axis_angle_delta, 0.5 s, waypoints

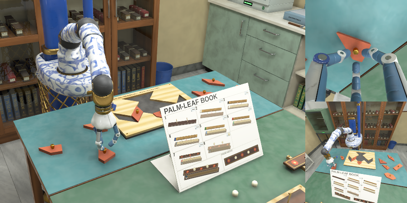R 668 -102 59, 0 0 -100, 98 19 0, 28, tips 0 -22 146, 19 11 146, -19 11 147. Base. Camera 1629 -526 849, -72 48 -50, 53 85 4

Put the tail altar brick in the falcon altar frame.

position: -0.1 0.0 -2.7; gripper: 1.3; thumb: 0.0 0.7 0.0; index: -0.7 -0.4 0.0; middle: 0.7 -0.4 0.0
base: 0.0 0.0 0.0
